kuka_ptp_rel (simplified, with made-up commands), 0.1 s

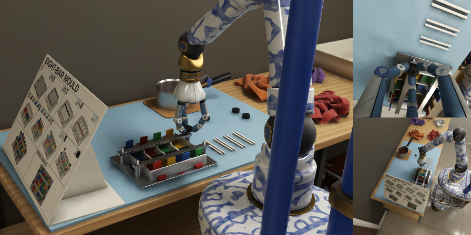R joints 27 19 30 119 -14 45 -154, 444 -7 78, 1 -1 -100, -97 24 -1, 20, tips 0 -16 146, 16 10 145, -17 10 146. Torso joints 446. Base. Camera -595 789 701, 74 -53 -41, -57 -82 4

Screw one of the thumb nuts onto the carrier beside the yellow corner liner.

PTP_REL {A1 -0.85, A2 -0.11, A3 -1.03, A4 0.11, A5 0.44, A6 -0.17, A7 4.51}
GRIP(5.2)
